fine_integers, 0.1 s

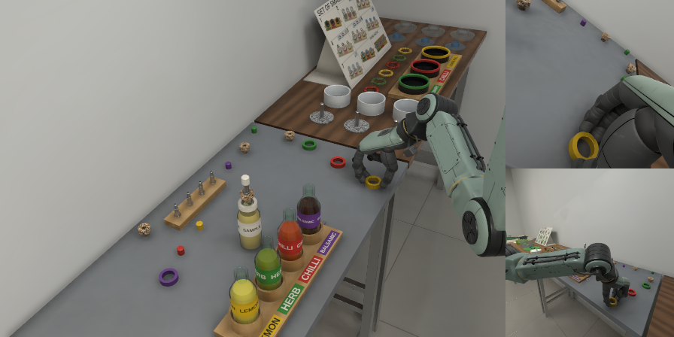R 436 -230 20, 0 0 -100, 100 5 0, 34, tips 20 27 148, 31 81 150, 8 81 150, -13 49 75. Base. Camera -27 702 810, 56 -58 -59, -75 -66 -6
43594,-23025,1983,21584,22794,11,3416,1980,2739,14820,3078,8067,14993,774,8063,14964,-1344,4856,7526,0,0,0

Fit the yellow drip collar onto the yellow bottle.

43587,-22932,3174,21582,22783,20,1915,2061,3973,14564,3000,7456,14861,740,7462,14770,-1345,4857,7288,-7,0,4
